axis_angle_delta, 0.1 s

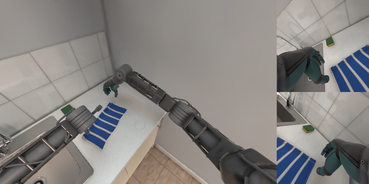R 719 -242 1036, 0 0 -100, 90 45 0, 46, tips 15 16 124, 21 77 126, 4 77 125, -12 78 122. L 597 1 1035, 0 1 -100, -90 -44 -1, 45, tips 15 -17 124, 21 -77 125, 4 -77 125, -13 -77 121. Base. Camera 222 -53 1555, 54 -46 -70, -65 -76 0

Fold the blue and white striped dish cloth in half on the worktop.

done
